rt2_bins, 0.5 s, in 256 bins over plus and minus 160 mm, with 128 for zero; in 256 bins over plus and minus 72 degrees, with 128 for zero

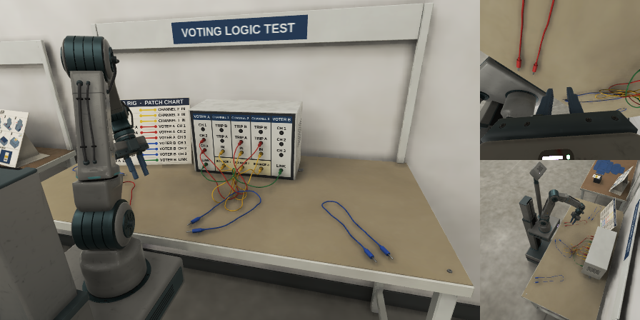R 367 111 122, -24 -44 -87, 88 -48 0, 27. Base. Camera -413 -493 544, 88 28 -39, 29 -96 -4

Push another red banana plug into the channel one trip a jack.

0 100 139 114 128 127 96 193 128 128 128
